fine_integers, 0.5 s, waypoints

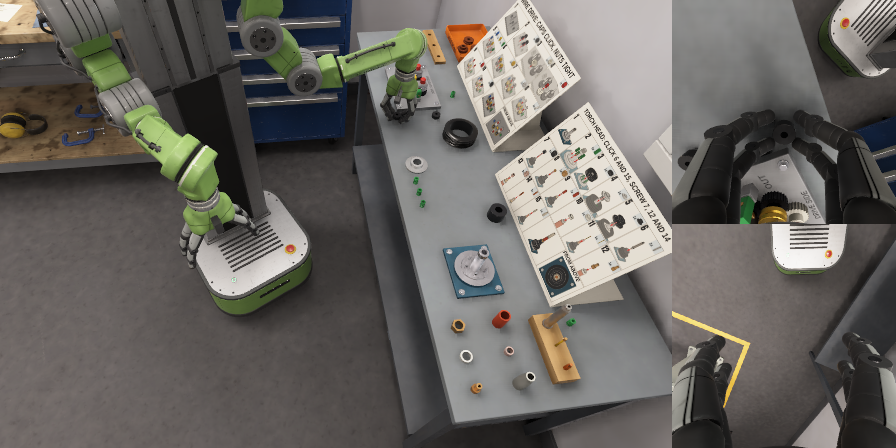R 430 -160 974, 0 0 -100, 0 100 0, 126, tips 18 -74 147, 18 74 147, -18 74 147, -18 -74 147. L 200 535 818, 0 0 -100, -79 -62 0, 20, tips 19 18 146, 18 -18 146, -18 -18 146, -18 18 147. Base. Camera 950 -231 1761, -45 32 -83, 56 83 2
43015,-15981,97403,21,-31383,-47,12610,1842,-7385,14667,1842,7368,14672,-1842,7371,14671,-1842,-7372,14670,20050,53511,81788,28214,-13758,21,1954,1870,1763,14645,1842,-1791,14628,-1842,-1797,14649,-1842,1779,14682,0,0,0

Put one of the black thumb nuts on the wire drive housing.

43010,-15991,97400,21,-31382,-51,12610,1842,-7381,14668,1842,7362,14674,-1842,7362,14674,-1842,-7362,14674,20045,53494,81783,28236,-13759,17,874,1870,1075,14645,1842,-1256,14630,-1842,-1102,14654,-1842,971,14688,-11,-6,0
